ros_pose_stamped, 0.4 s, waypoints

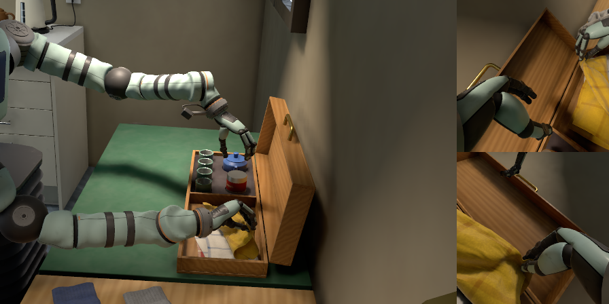R 730 -136 866, 72 28 -64, 57 29 77, 0, tips 13 31 106, 19 41 105, 3 40 106. L 696 59 954, 16 -8 -98, -88 44 -18, 50, tips 13 -8 104, 18 -71 105, 3 -71 105. Base. Camera 630 -1145 1483, 3 92 -40, 100 0 8
right_pose: {position: {x: 0.7299, y: -0.1361, z: 0.8658}, orientation: {x: 0.486, y: 0.764, z: 0.342, w: 0.251}}
right_gripper: {position: 0.0000}
right_thumb: {thumb_x: 0.0131, thumb_y: 0.0309, thumb_z: 0.1059}
right_index: {index_x: 0.0189, index_y: 0.0414, index_z: 0.1052}
right_middle: {middle_x: 0.0026, middle_y: 0.0401, middle_z: 0.1056}
left_pose: {position: {x: 0.6959, y: 0.0588, z: 0.9544}, orientation: {x: -0.521, y: 0.849, z: -0.075, w: 0.046}}
left_gripper: {position: 0.0496}
left_thumb: {thumb_x: 0.0126, thumb_y: -0.0083, thumb_z: 0.1045}
left_index: {index_x: 0.0180, index_y: -0.0705, index_z: 0.1049}
left_middle: {middle_x: 0.0033, middle_y: -0.0706, middle_z: 0.1053}
base: {forward: 0.0000, left: 0.0000, turn_left: 0.000}

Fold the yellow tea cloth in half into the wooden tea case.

right_pose: {position: {x: 0.7169, y: -0.1434, z: 0.8568}, orientation: {x: 0.517, y: 0.763, z: 0.311, w: 0.232}}
right_thumb: {thumb_x: 0.0142, thumb_y: 0.0501, thumb_z: 0.0991}
right_index: {index_x: 0.0164, index_y: 0.0302, index_z: 0.1002}
right_middle: {middle_x: 0.0037, middle_y: 0.0343, middle_z: 0.1025}
left_pose: {position: {x: 0.6958, y: 0.0588, z: 0.9545}, orientation: {x: -0.521, y: 0.849, z: -0.075, w: 0.046}}
left_gripper: {position: 0.0500}
left_thumb: {thumb_x: 0.0127, thumb_y: -0.0080, thumb_z: 0.1045}
left_index: {index_x: 0.0180, index_y: -0.0707, index_z: 0.1050}
left_middle: {middle_x: 0.0033, middle_y: -0.0708, middle_z: 0.1053}
